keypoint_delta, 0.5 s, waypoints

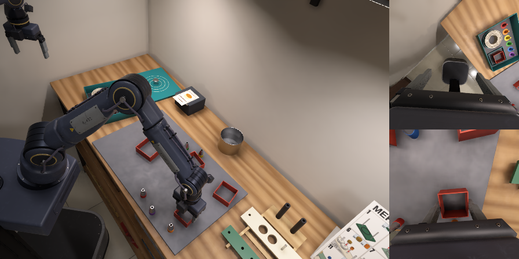R 76 892 410, 0 100 0, 75 0 -66, 65. L -596 637 942, 0 100 0, 99 0 -11, 110. Base. Camera 1791, 9 73 68, 99 -12 0

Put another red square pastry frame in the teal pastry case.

R495440510504499496497499502 L500500500 B500500500
